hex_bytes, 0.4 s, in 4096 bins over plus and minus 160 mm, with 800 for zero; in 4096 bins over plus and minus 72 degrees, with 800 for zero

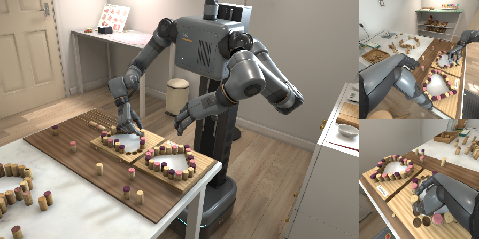R -136 615 1020, 61 79 1, -21 17 -96, 9, tips 17 29 123, 25 64 124, 6 45 63, -13 42 57. L 76 394 738, -2 86 50, 97 -10 22, 96, tips 17 13 122, 29 -106 123, 6 -107 125, -18 -107 121. Base. Camera 675, 3 47 88, 100 -6 0

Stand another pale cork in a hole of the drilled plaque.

8597E97E77284C97F4C647FE79A80080F8708028007F98508017F784F800800800800800800000800800800800800800800800800800800800800800800
